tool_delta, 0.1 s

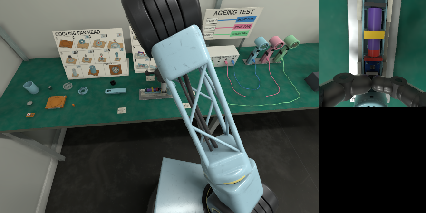R 19 740 629, -1 100 2, -8 -2 100, 0, tips 0 -14 158, 30 125 157, 0 8 160, -30 125 157. Camera 796, 0 83 55, 100 0 0

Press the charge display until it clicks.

R500500505t500504500i500499500m500499500r500499500
